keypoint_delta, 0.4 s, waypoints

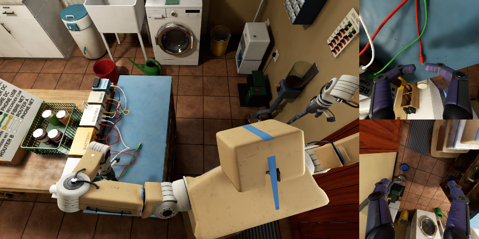R 577 811 435, 0 100 0, -97 0 -24, 126, tips 0 -74 146, 0 74 147. L -398 1015 184, -13 97 -21, 86 0 -50, 16, tips 0 18 129, 0 -14 128. Base. Camera 1077, -3 88 48, 100 3 0

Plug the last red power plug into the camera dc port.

R500500500499500499499500499 L504505503511500497498500496t500501501i500495502 B501500500
